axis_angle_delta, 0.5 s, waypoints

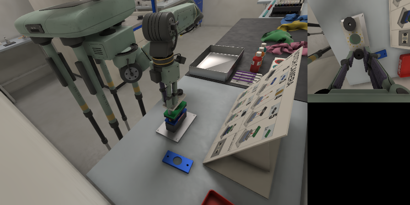R 509 -153 174, 0 0 -100, 91 -41 0, 26. Base. Camera 722 -529 532, -46 62 -64, 86 48 -16

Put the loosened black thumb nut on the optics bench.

position: 0.1 0.0 0.9; rotation: -0.26 -0.14 -0.95 0.4; gripper: 2.2
base: 0.0 0.0 0.0
